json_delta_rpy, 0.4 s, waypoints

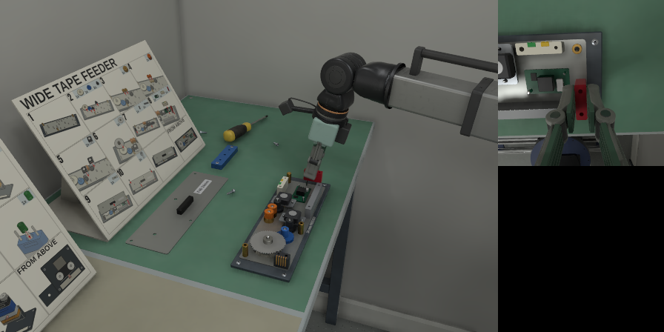R 754 -187 52, 20 0 -98, -1 -100 0, 11. Base. Camera 578 673 561, 30 -81 -50, -94 -35 0

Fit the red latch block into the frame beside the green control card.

{"arm": {"position": {"x": -0.1, "y": 0.0, "z": -9.9}, "grip": 0.07}}
